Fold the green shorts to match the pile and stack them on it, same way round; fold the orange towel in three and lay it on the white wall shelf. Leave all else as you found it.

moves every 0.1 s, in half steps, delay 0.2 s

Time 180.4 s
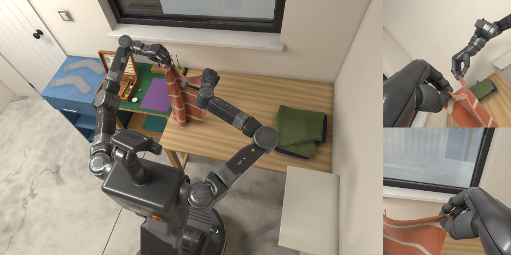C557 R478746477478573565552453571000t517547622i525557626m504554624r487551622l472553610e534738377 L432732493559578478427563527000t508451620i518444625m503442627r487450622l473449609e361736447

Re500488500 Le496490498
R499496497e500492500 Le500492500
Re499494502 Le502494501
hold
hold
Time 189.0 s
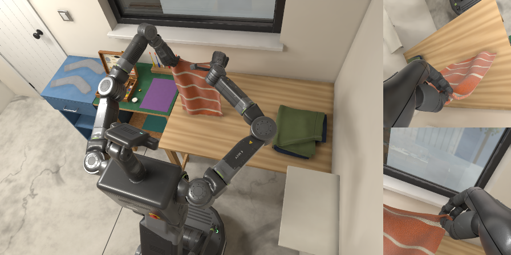C557 R492738490486584552537455582000t517547622i525557626m504554624r487551622l472553610e532725378 L438738506530574559478445580000t508450620i518445625m503440628r487450622l473449609e376714443

R489516471e509504489 L487516470494502499500
R491518472 L489516471494504499500
R491522467497500501500 L491522467494504499500
R489528462 L488528464491504500500
R488530459495498502500 L485530460491504500500
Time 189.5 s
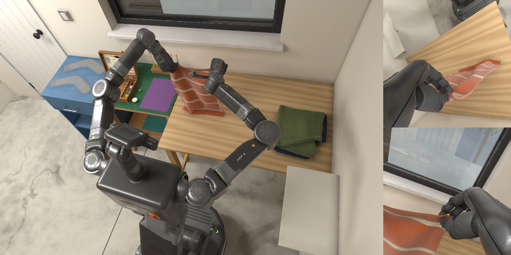C557 R490742483486584553537455581000t517547622i525557626m504554624r487551622l472553610e535727375 L436743499532577555480449583000t508450620i518445625m503440628r487450622l473449609e367718445

R485532460 L485530460491502500500e466518502
R485532460495498502500 L485530460492502498500
R485532460495498502500 L487530461492504498500
R487532461496498500500 L487532461491504500500
R489532462496498500500e509504484 L487532461493504501500
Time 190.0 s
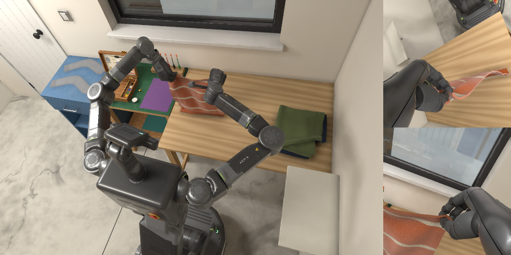C557 R487751473484585550537458583000t517547622i525557626m504554624r487551622l472553610e538730370 L433751490533581549482455587000t508450620i518445625m503440628r487450622l473449609e358724445

R487532461493498501500e508504486 L487532461493502501500
R487532461 L487534461494502499500
R487534461495498502500 L487534461494502499500
R489536462495498502500 L484534462494504499500
R489534462493498501500 L487534461494504499500
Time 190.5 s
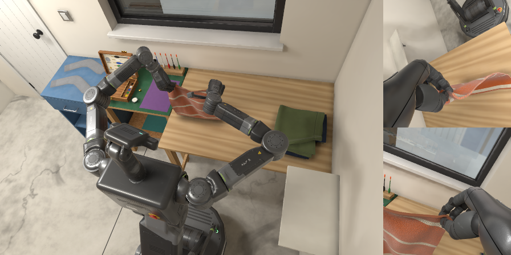C557 R484759464483587546536462585000t517547622i525557626m504554624r487551622l472553610e541733366 L430760480534584543484460590000t508450620i518445625m503440628r487450622l473449609e350730445

R487536461493498501500 L487534461494502499500
R487534461495498502500 L486534463493502501500
R487536461495498502500 L486534463
R487534461495498502500e506510487 L487534461496502500500e477514494
R488532464495498502500e504504491 L488532464494502499500e479512493
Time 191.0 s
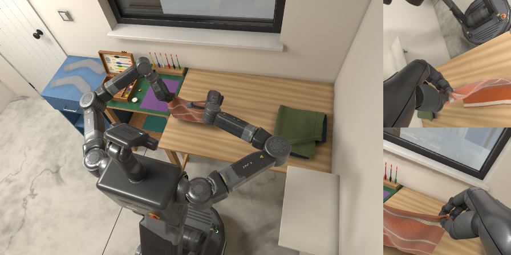C557 R481769454481589541535467588000t517547622i525557626m504554624r487551622l472553610e543737363 L427769471535586538486465593000t508450620i518445625m503440628r487450622l473449609e343736444

R493520477496498500500e503506493 L491520476
R496506489e501504498
L499498497
hold
hold
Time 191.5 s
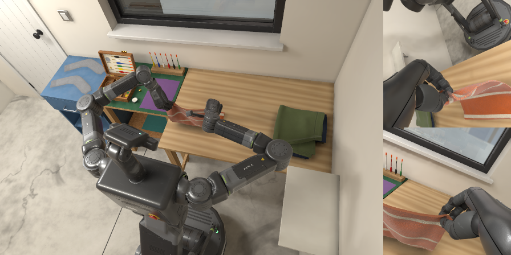C557 R478775447480590538534470589000t517547622i525557626m504554624r487551622l472553610e544739360 L425775464536587534487468594000t508450620i518445625m503440628r487450622l473449609e339738443

hold
hold
hold
hold
hold
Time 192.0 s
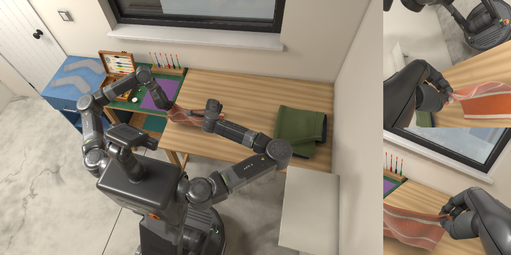C557 R478776448480590538534471589000t517547622i525557626m504554624r487551622l472553610e544739360 L425776464536587534487468594000t508450620i518445625m503440628r487450622l473449609e339738443

hold
hold
hold
hold
hold
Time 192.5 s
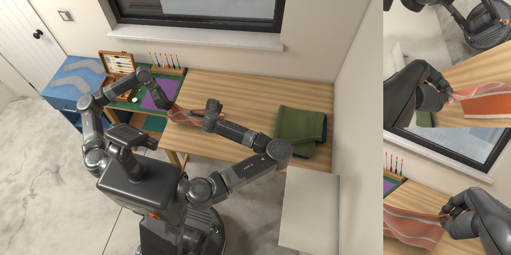C557 R479776448480590538534471589000t517547622i525557626m504554624r487551622l472553610e544739360 L425776464536587534487468594000t508450620i518445625m503440628r487450622l473449609e339738443

hold
hold
hold
hold
R495498487 L495500487
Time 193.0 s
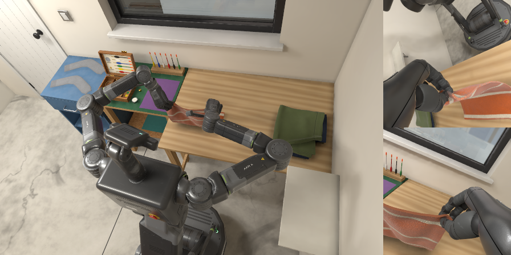C557 R478776448480590538534471589000t517547622i525557626m504554624r487551622l472553610e544739360 L425776464536587534487468594000t508450620i518445625m503440628r487450622l473449609e339738443

R490500473497498501500 L490500473498502499500
R489500466495498502500 L489500466
R490500465493498501500 L490498465497502501500
R491498467495498502500 L489500466
R491500467495498502500 L489502466496500500500
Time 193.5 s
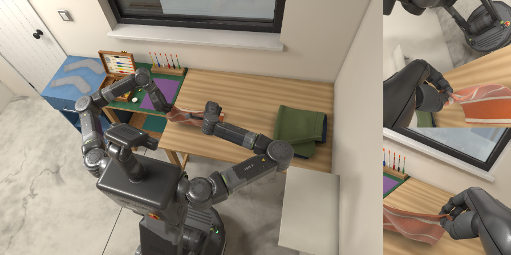C557 R477776443479591535533473590000t517547622i525557626m504554624r487551622l472553610e545739359 L423776459536587533488469594000t508450620i518445625m503440628r487450622l473449609e337739442

R488500468495498502500 L489502466
R488500468493498501500 L489500466496502500500
R489500466e503490493 L489500466
R490500469496498500500 L490500469
R492500479 L492500479498500499500
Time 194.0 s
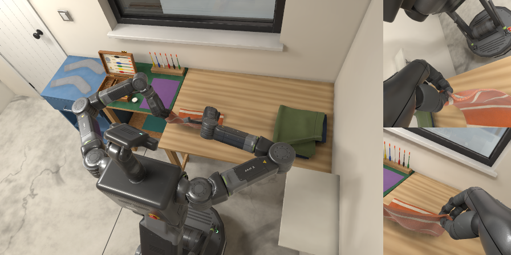C557 R474776435477593530532478592000t517547622i525557626m504554624r487551622l472553610e546739357 L421777451536588530489472595000t508450620i518445625m503440628r487450622l473449609e333740440

hold
L499498497
hold
hold
hold
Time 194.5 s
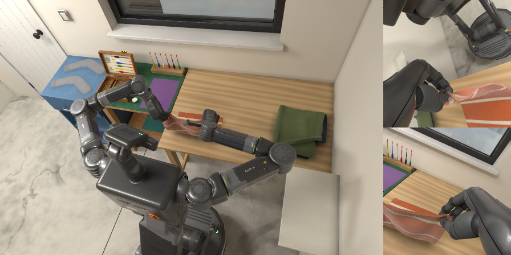C557 R473777432477593529532480593000t517547622i525557626m504554624r487551622l472553610e546738356 L420777448536588529489473596000t508450620i518445625m503440628r487450622l473449609e331740439

hold
hold
hold
R501498498
hold
